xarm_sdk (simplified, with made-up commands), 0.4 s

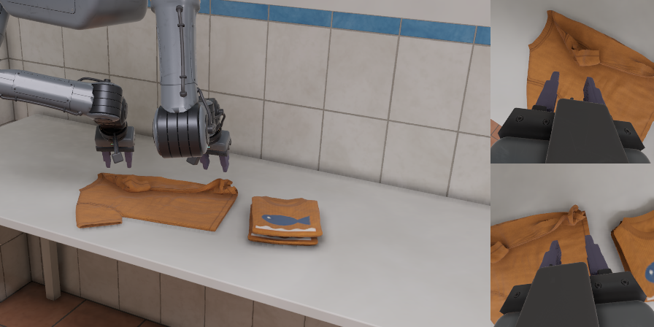R 342 -116 926, 49 20 -85, 38 -93 0, 43. L 186 91 925, 40 35 -85, 65 -76 0, 44. Base. Camera -864 -1082 1552, 75 54 -37, 60 -80 4
right.set_servo_cartesian([342.2, -116.3, 925.5, 179.8, -32.1, 22.4])
right.set_gripper_position(393)
left.set_servo_cartesian([185.9, 90.7, 924.8, -179.8, -31.9, 40.5])
left.set_gripper_position(400)
base.move(0.0, 0.0, 0.0)

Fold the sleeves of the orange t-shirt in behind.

right.set_servo_cartesian([346.1, -116.0, 926.0, 178.9, -31.0, 26.0])
right.set_gripper_position(456)
left.set_servo_cartesian([189.3, 93.5, 926.2, -178.5, -31.3, 36.0])
left.set_gripper_position(491)
base.move(0.0, 0.1, 0.0)
